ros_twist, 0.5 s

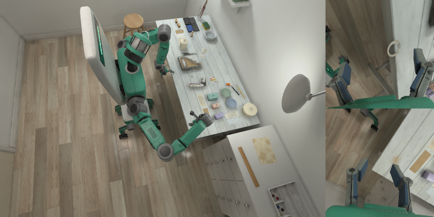R 417 -447 233, -9 25 -97, 94 35 0, 50. L 402 151 3, 50 -9 -86, 86 1 51, 116. Base. Camera 4 -739 1441, 16 35 -92, 97 -25 7

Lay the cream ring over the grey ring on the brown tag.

right_twist: {linear: {x: 0.000, y: 0.000, z: 0.000}, angular: {x: 0.00, y: 0.00, z: 0.00}}
right_gripper: {position: 0.050}
left_twist: {linear: {x: -0.001, y: 0.005, z: 0.007}, angular: {x: 0.04, y: -0.70, z: 0.05}}
left_gripper: {position: 0.082}
cmd_vel: {linear: {x: 0.000, y: 0.000}, angular: {z: 0.000}}
